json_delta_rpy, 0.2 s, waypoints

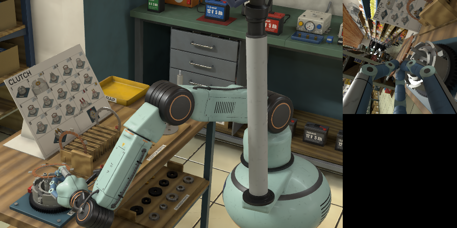R 444 425 122, 86 -50 -11, -9 7 -99, 1, tips 0 -10 147, 6 5 146, -6 5 146. Base. Camera -476 1502 1049, 41 -79 -46, -88 -47 3

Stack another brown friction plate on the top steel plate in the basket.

{"arm": {"position": {"x": -0.6, "y": 0.8, "z": -5.3}, "rotation": {"roll": 0.0, "pitch": 1.8, "yaw": -0.5}, "thumb": {"thumb_x": 0.0, "thumb_y": 9.4, "thumb_z": -4.7}, "index": {"index_x": -9.9, "index_y": -7.1, "index_z": -6.1}, "middle": {"middle_x": 10.0, "middle_y": -6.9, "middle_z": -6.3}}, "base": {"forward": -0.1, "left": 0.0, "turn_left": 0.0}}
